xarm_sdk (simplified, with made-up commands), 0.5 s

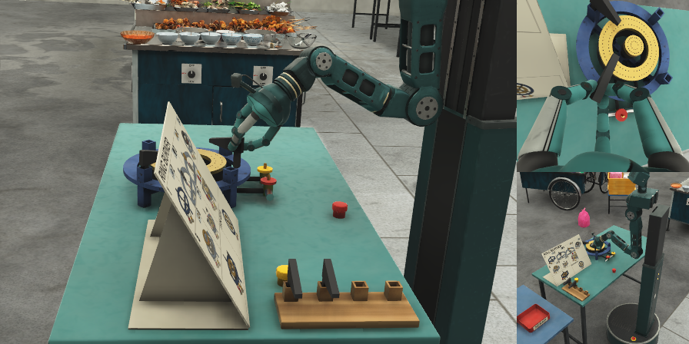R 434 -45 160, 46 -35 -81, -69 -72 -8, 7, tips 0 -18 154, 8 4 150, -7 4 150. Base. Camera 848 1333 614, -30 -89 -34, -95 30 5
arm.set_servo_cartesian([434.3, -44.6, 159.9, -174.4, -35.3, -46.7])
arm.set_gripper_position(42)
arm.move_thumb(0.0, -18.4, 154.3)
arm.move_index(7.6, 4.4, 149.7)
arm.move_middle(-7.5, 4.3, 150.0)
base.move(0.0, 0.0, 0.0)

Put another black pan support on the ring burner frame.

arm.set_servo_cartesian([439.5, -73.6, 157.8, -174.4, -35.4, -56.9])
arm.set_gripper_position(0)
arm.move_thumb(0.0, 5.1, 142.4)
arm.move_index(-7.3, -4.6, 138.8)
arm.move_middle(8.4, -4.6, 139.1)
base.move(-0.2, 0.0, 0.0)
